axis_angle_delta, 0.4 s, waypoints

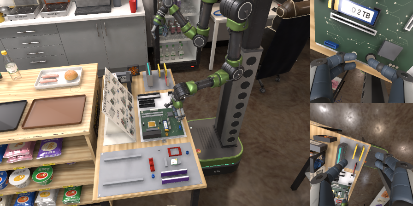R 392 -315 294, 0 0 -100, -91 -41 0, 65, tips 0 -42 145, 12 40 146, -12 40 146. L 362 287 27, -4 17 -98, 26 -95 -17, 24, tips 0 22 133, 12 -18 131, -12 -18 131. Base. Camera 578 1327 1068, -6 -75 -65, -99 11 -4

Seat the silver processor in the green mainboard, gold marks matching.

right position: -0.1 -0.1 0.0; rotation: 0.82 -0.58 -0.02 0.1; gripper: 6.5; thumb: 0.0 0.0 0.0; index: 0.0 0.0 0.0; middle: 0.0 0.0 0.0
left position: 0.0 -0.1 0.5; rotation: 1.00 0.08 0.05 0.1; gripper: 2.1; thumb: 0.0 -0.3 -0.3; index: 0.0 0.0 0.0; middle: 0.0 0.0 0.0
base: 0.0 0.0 0.0
